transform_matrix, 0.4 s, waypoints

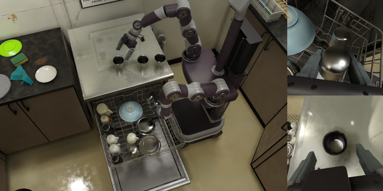R 540 -247 963, 56 17 -81, 28 -96 -1, 94. L 396 1 618, 7 -74 -67, -95 -26 19, 59. Base. Camera 753 857 2241, -16 -50 -85, -95 31 0
right matrix: 0.781 0.277 0.559 0.540 0.221 -0.961 0.168 -0.247 0.584 -0.008 -0.812 0.963; gripper: 0.094
left matrix: 0.312 -0.947 0.074 0.396 -0.617 -0.261 -0.742 0.001 0.722 0.186 -0.666 0.618; gripper: 0.059
base: 0.000 0.000 0.000

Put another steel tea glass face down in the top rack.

right matrix: 0.716 0.407 0.567 0.540 0.319 -0.913 0.254 -0.251 0.621 -0.001 -0.784 0.961
left matrix: 0.318 -0.945 0.074 0.396 -0.618 -0.266 -0.740 0.001 0.719 0.190 -0.668 0.618; gripper: 0.049
